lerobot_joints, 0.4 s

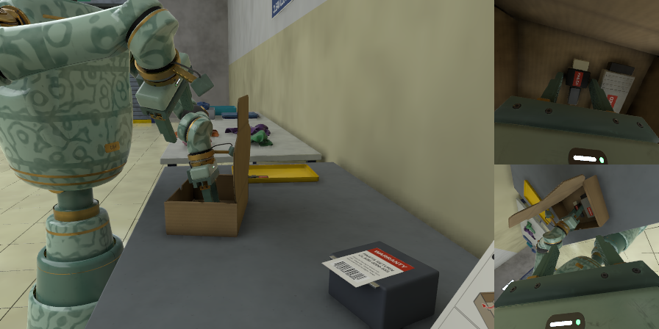R joints 70 52 -57 89 149 -105 69, 478 -210 276, -16 68 -71, -9 -73 -68, 70. L joints 48 10 -70 88 68 -113 116, 443 19 21, 20 4 -98, 22 -98 1, 50. Torso joints 369. Base. Camera 825 -831 353, -31 92 -23, 95 32 0
{"right_j1.pos": 70.4, "right_j2.pos": 52.0, "right_j3.pos": -57.0, "right_j4.pos": 88.9, "right_j5.pos": 149.2, "right_j6.pos": -104.6, "right_j7.pos": 68.5, "right_grip.pos": 64, "left_j1.pos": 47.5, "left_j2.pos": 10.2, "left_j3.pos": -70.2, "left_j4.pos": 88.2, "left_j5.pos": 67.6, "left_j6.pos": -112.6, "left_j7.pos": 116.4, "left_grip.pos": 46, "t1.pos": 368.6, "forward.pos": 0.0, "left.pos": 0.0, "turn_left.pos": 0.0}

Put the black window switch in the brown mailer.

{"right_j1.pos": 70.4, "right_j2.pos": 52.0, "right_j3.pos": -57.0, "right_j4.pos": 88.9, "right_j5.pos": 149.2, "right_j6.pos": -104.6, "right_j7.pos": 68.5, "right_grip.pos": 64, "left_j1.pos": 48.9, "left_j2.pos": 10.5, "left_j3.pos": -68.9, "left_j4.pos": 91.8, "left_j5.pos": 72.2, "left_j6.pos": -118.5, "left_j7.pos": 120.2, "left_grip.pos": 46, "t1.pos": 368.6, "forward.pos": 0.0, "left.pos": 0.0, "turn_left.pos": 0.0}
